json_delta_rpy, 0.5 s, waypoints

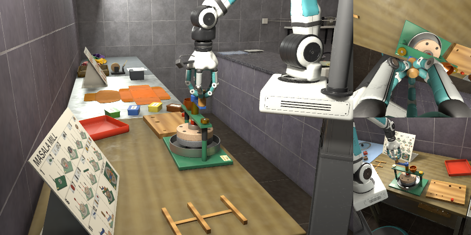R 360 215 1109, 4 -7 -100, 8 -99 8, 22, tips 0 -15 145, 16 -5 145, 12 17 145, -13 17 145, -16 -6 145. Base. Camera 11 1288 1375, 37 -88 -30, -92 -38 -1

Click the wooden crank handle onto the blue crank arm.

{"arm": {"position": {"x": 0.5, "y": 0.1, "z": 1.4}, "rotation": {"roll": -0.1, "pitch": 0.0, "yaw": -0.1}, "grip": 0.01, "thumb": {"thumb_x": 0.0, "thumb_y": 16.0, "thumb_z": -10.0}, "index": {"index_x": -23.0, "index_y": 7.0, "index_z": -15.0}, "middle": {"middle_x": -14.0, "middle_y": -19.0, "middle_z": -14.0}, "ring": {"ring_x": 14.0, "ring_y": -19.0, "ring_z": -14.0}, "little": {"little_x": 22.0, "little_y": 7.0, "little_z": -15.0}}, "base": {"forward": 0.3, "left": -0.1, "turn_left": 0.0}}
